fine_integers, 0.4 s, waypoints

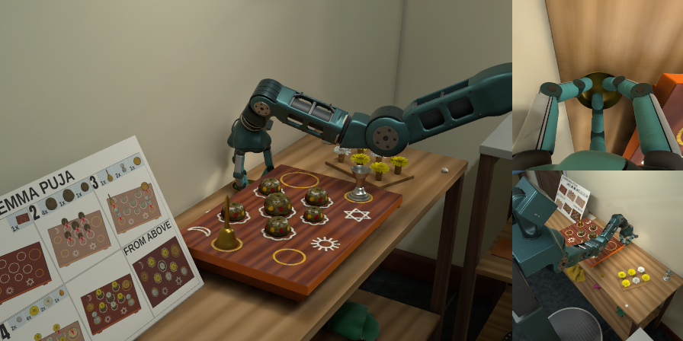R 676 119 17, 0 0 -100, -89 46 0, 19, tips 0 -18 152, 15 9 152, -15 9 152. Base. Camera -166 1531 763, 46 -79 -40, -86 -51 3
67611,11869,1750,-16356,26819,-52,1919,0,-1833,15188,1527,882,15196,-1536,887,15236,0,0,0

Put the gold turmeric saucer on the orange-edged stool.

66653,7388,1737,-16362,26830,-45,1989,0,-1810,15202,1508,882,15217,-1546,904,15240,0,0,-5
